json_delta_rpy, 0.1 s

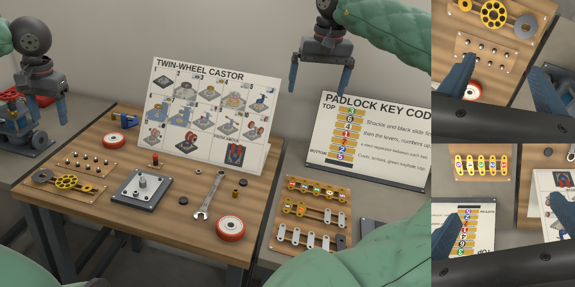R 748 -458 321, 0 0 -100, 0 100 0, 110. L 692 209 203, 0 0 -100, 12 99 0, 66. Base. Camera -45 -251 665, 83 3 -56, 8 -100 6

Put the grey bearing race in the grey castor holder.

{"left": {"position": {"x": -2.0, "y": 9.7, "z": -24.1}, "rotation": {"roll": -0.2, "pitch": 0.0, "yaw": -1.0}}}
